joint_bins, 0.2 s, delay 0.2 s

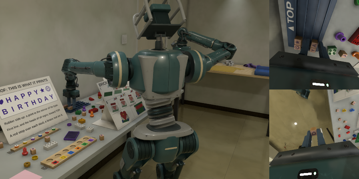R joints 123 70 -93 120 -66 108 -73, 339 -299 346, 1 0 -100, 80 60 1, 19. L joints 86 40 -117 50 -73 66 -39, 574 395 32, -1 0 -100, -73 -69 0, 31. Torso joints 370. Base. Camera -1157 524 633, 91 -31 -27, -31 -95 2

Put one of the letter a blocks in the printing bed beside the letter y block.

128 128 128 128 128 128 128 23 148 141 126 151 125 141 163 81 128 128 128 128
